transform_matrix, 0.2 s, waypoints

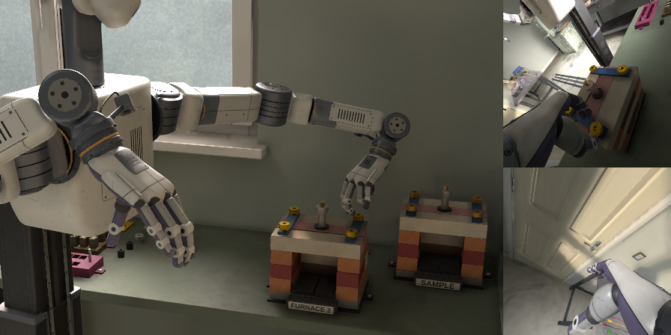R 420 -381 491, 0 0 -100, 100 0 0, 96, tips 15 -12 123, 21 106 124, 4 106 125, -13 107 122, -28 104 102. L 442 575 227, 0 1 -100, 44 90 0, 41, tips 15 -19 124, 24 -75 125, 7 -75 125, -10 -40 66, -21 -39 60. Base. Camera 929 -1181 896, -39 87 -30, 91 41 0
right matrix: 0.001 1.000 -0.001 0.420 1.000 -0.001 0.001 -0.381 0.001 -0.001 -1.000 0.491; gripper: 0.096; thumb: 0.015 -0.012 0.123; index: 0.021 0.106 0.124; middle: 0.004 0.106 0.125; ring: -0.013 0.107 0.122; little: -0.028 0.104 0.102
left matrix: -0.897 0.443 -0.001 0.442 0.443 0.897 0.005 0.575 0.003 0.004 -1.000 0.227; gripper: 0.041; thumb: 0.015 -0.019 0.124; index: 0.024 -0.075 0.125; middle: 0.007 -0.075 0.125; ring: -0.010 -0.040 0.066; little: -0.021 -0.039 0.060
base: 0.000 0.000 0.000

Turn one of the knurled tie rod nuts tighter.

left matrix: -0.955 0.297 0.006 0.444 0.297 0.955 0.001 0.567 -0.006 0.003 -1.000 0.234; thumb: 0.015 -0.018 0.124; middle: 0.007 -0.076 0.126
base: 0.000 0.000 -0.001
